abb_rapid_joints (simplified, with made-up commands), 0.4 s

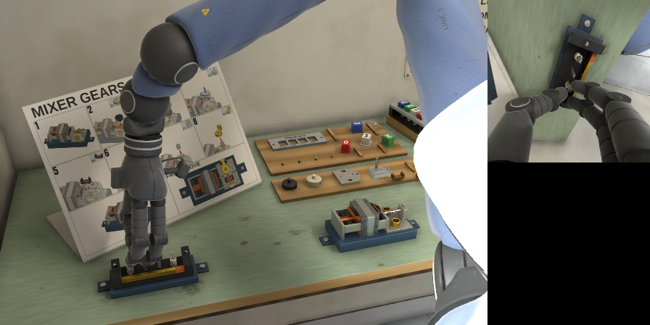R joints -18 134 21 125 -44 34 21, 612 -321 62, 6 25 -97, -73 67 13, 2, tips 0 -13 177, 15 13 178, -15 8 177. Torso joints 360. Base. Camera 184 333 662, 29 -82 -50, -95 -31 -5
MoveAbsJ [-18.2,133.6,21.4,125.2,-44.1,33.9,21.1], v10, fine, tool0;
g_MoveTo 1.5;
Set_thumb [0.0,-13.5,176.7];
Set_index [15.2,13.1,178.3];
Set_middle [-15.2,8.1,177.2];
Set_torso [360.3];
Set_base [0.0,0.0,0.0];

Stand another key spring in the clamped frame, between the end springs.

MoveAbsJ [-18.6,133.5,21.3,125.3,-43.9,33.4,21.1], v20, fine, tool0;
g_MoveTo 0.0;
Set_thumb [0.0,-11.3,175.9];
Set_index [15.2,9.3,177.0];
Set_middle [-15.2,8.7,177.1];
